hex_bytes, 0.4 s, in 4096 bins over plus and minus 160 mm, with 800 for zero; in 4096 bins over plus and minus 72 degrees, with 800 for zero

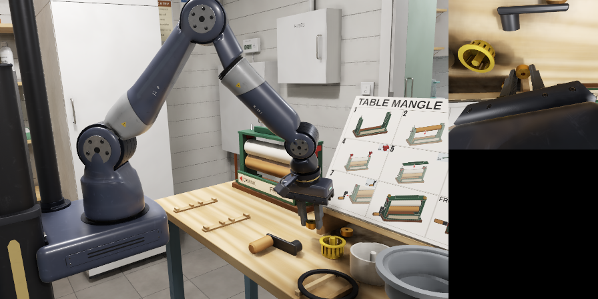R 199 382 862, 14 97 19, -80 0 59, 28. Base. Camera 430, -1 21 98, 100 5 0

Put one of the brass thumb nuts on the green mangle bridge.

6E9B8F5427BA8B0661FFF800800800
